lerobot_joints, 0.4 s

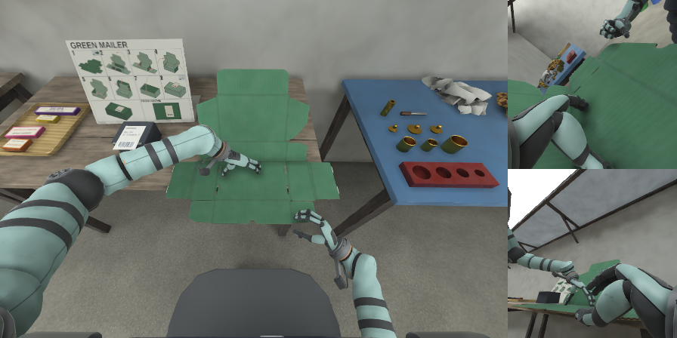R joints -20 2 3 102 142 -76 -55, 305 -126 804, 30 93 -24, 64 -1 77, 34, tips 13 16 104, 18 63 106, 3 63 105. L joints 59 38 -61 83 104 -60 -26, 494 45 785, 1 -3 -100, -9 100 -3, 81, tips 14 23 96, 17 -100 98, 4 -101 98. Torso joints 229. Base. Head 0 48. Camera 139 1 1341, 56 0 -83, 0 -100 0
{"right_j1.pos": -19.7, "right_j2.pos": 2.2, "right_j3.pos": 2.9, "right_j4.pos": 102.4, "right_j5.pos": 142.0, "right_j6.pos": -76.5, "right_j7.pos": -54.7, "right_grip.pos": 42, "right_thumb_x.pos": 12.6, "right_thumb_y.pos": 16.2, "right_thumb_z.pos": 104.4, "right_index_x.pos": 17.8, "right_index_y.pos": 62.7, "right_index_z.pos": 105.5, "right_middle_x.pos": 3.1, "right_middle_y.pos": 62.9, "right_middle_z.pos": 105.3, "left_j1.pos": 59.3, "left_j2.pos": 38.1, "left_j3.pos": -61.5, "left_j4.pos": 83.4, "left_j5.pos": 103.7, "left_j6.pos": -59.8, "left_j7.pos": -25.5, "left_grip.pos": 100, "left_thumb_x.pos": 14.3, "left_thumb_y.pos": 22.7, "left_thumb_z.pos": 96.3, "left_index_x.pos": 17.4, "left_index_y.pos": -100.0, "left_index_z.pos": 97.8, "left_middle_x.pos": 3.9, "left_middle_y.pos": -101.1, "left_middle_z.pos": 97.8, "t1.pos": 228.8, "forward.pos": 0.0, "left.pos": 0.0, "turn_left.pos": 0.0, "pan.pos": 0.0, "tilt.pos": 48.0}

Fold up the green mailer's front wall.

{"right_j1.pos": -19.1, "right_j2.pos": 2.1, "right_j3.pos": 2.9, "right_j4.pos": 101.7, "right_j5.pos": 141.9, "right_j6.pos": -76.4, "right_j7.pos": -54.9, "right_grip.pos": 42, "right_thumb_x.pos": 12.5, "right_thumb_y.pos": 16.4, "right_thumb_z.pos": 104.5, "right_index_x.pos": 17.5, "right_index_y.pos": 62.2, "right_index_z.pos": 105.4, "right_middle_x.pos": 3.1, "right_middle_y.pos": 62.8, "right_middle_z.pos": 105.5, "left_j1.pos": 59.0, "left_j2.pos": 37.4, "left_j3.pos": -61.8, "left_j4.pos": 82.3, "left_j5.pos": 103.5, "left_j6.pos": -59.8, "left_j7.pos": -26.2, "left_grip.pos": 100, "left_thumb_x.pos": 10.0, "left_thumb_y.pos": 18.6, "left_thumb_z.pos": 98.3, "left_index_x.pos": 17.4, "left_index_y.pos": -100.0, "left_index_z.pos": 97.9, "left_middle_x.pos": 1.9, "left_middle_y.pos": -100.0, "left_middle_z.pos": 100.1, "t1.pos": 228.3, "forward.pos": 0.1, "left.pos": 0.0, "turn_left.pos": 0.0, "pan.pos": 0.0, "tilt.pos": 47.9}
